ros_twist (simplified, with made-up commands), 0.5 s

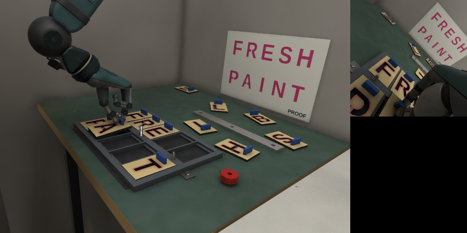R 251 -209 47, 5 -13 -99, 68 -72 13, 0, tips 16 38 124, 17 55 125, 7 45 62. Base. Camera -320 -415 285, 93 11 -36, 14 -99 5

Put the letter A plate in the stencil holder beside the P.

twist: {linear: {x: -0.001, y: 0.001, z: -0.020}, angular: {x: 0.00, y: 0.00, z: 0.00}}
gripper: {position: 0.000}
thumb: {thumb_x: 0.000, thumb_y: 0.000, thumb_z: 0.000}
index: {index_x: 0.000, index_y: 0.000, index_z: 0.000}
middle: {middle_x: 0.000, middle_y: 0.000, middle_z: 0.000}
cmd_vel: {linear: {x: 0.000, y: 0.000}, angular: {z: 0.000}}
